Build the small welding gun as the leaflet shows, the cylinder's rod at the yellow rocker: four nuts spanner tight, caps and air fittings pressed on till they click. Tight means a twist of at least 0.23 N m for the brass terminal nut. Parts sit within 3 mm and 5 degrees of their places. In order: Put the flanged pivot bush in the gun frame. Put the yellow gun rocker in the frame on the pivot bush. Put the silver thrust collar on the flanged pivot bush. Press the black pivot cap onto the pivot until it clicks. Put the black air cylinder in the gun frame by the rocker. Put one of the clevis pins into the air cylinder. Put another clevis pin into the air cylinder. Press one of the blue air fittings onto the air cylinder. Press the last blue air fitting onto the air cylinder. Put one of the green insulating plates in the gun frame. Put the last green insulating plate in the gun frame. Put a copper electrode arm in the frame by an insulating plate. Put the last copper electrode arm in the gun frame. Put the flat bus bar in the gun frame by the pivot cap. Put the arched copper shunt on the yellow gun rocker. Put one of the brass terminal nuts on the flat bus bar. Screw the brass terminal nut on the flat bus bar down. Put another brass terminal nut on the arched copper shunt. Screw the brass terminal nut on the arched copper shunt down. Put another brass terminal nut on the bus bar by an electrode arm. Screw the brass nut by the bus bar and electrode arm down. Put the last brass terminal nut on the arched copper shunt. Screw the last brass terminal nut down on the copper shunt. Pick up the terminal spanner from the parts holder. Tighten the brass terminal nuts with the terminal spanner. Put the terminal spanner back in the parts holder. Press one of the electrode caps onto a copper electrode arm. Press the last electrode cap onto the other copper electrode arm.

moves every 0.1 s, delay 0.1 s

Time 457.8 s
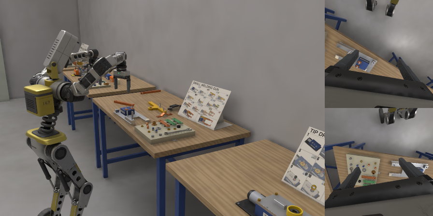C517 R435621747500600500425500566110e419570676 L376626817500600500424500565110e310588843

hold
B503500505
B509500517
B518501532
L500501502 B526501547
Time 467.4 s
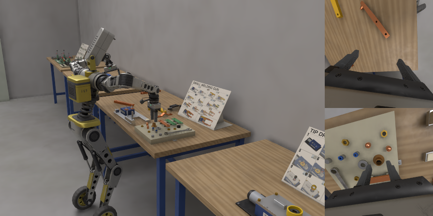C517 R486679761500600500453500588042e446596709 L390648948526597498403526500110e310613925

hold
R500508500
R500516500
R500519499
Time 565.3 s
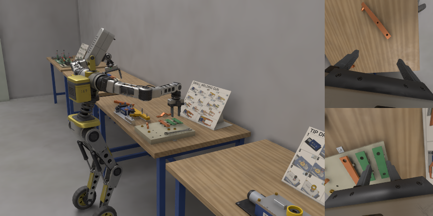C517 R527679782500600501589500545043e474623734 L393648948526597498403526501110e312613926

R501500500499499499500
hold
hold
hold
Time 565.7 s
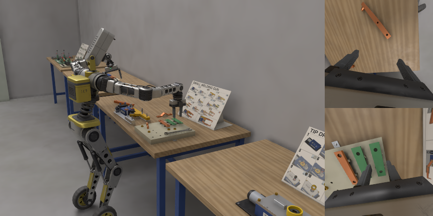C517 R527680782500600500588500547043e474623734 L393648948526597498403526501110e312613926

R500507500
R500514499501501500500
R500517499
R499515499
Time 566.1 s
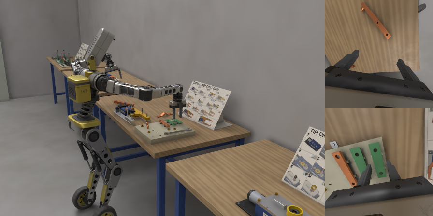C517 R527683782500600501589500546043e474624734 L393649948526597498403526501110e312613926

R499509501
R500503501
hold
R500500500500500500460
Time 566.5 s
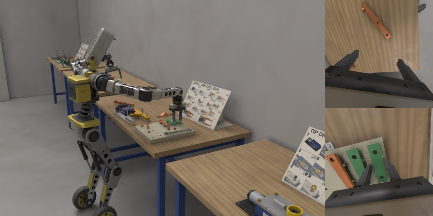C517 R527687782500600501589500546043e474625734 L393648948526597498403526501110e312613926

R500500500500500500460
R500500500500500500466
hold
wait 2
R493488504
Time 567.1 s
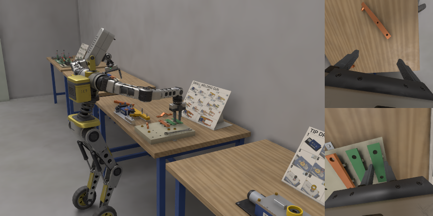C517 R527687782500600501589500546029e474625734 L393648948526597498403526501110e312613926

R483478510500499500500
R470480517
R459488523500499500500
R455491526
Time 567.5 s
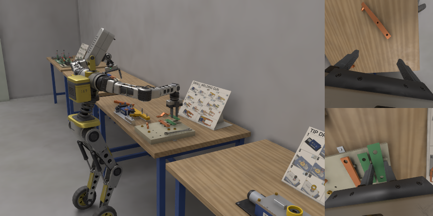C517 R517680788501600501588499547029e472623730 L393648948526597498403526501110e312613926

R454492527500499501500e501497501
R454492527e503495504
R453492527500499501500e505499509
R453492527500498501500e507502513
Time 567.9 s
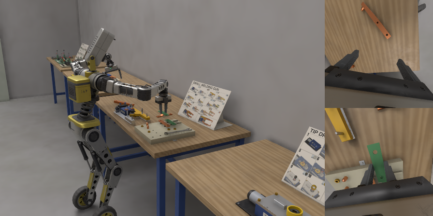C517 R497676799501600500588499548029e473622732 L393649948526597498403526501110e312613926

R454493527e509501517
R454493528
R455495526500499500500
R464499521
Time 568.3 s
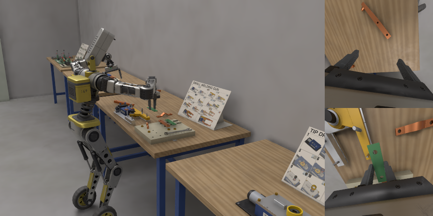C517 R474673813501600500587499550029e477623741 L393648948526597498403526501110e312613926

R474504516500499501500
R485504509
R494502504
R498501501
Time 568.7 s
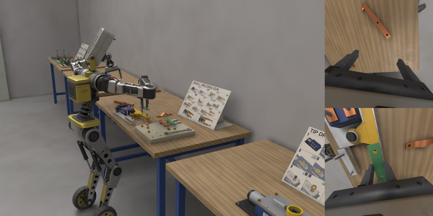C517 R466674817500600500586500551029e479624747 L393649948526597498403526501110e312613926

hold
hold
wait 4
R500506501
R501512501
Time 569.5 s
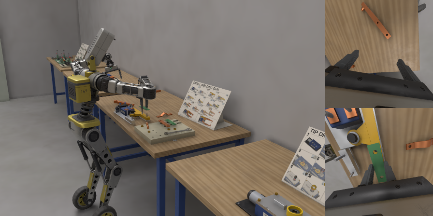C517 R466674817500600500586500551029e479625747 L393648948526597498403526501110e312613926

R501514501
R500513500501500499500
R500512500
R500510500
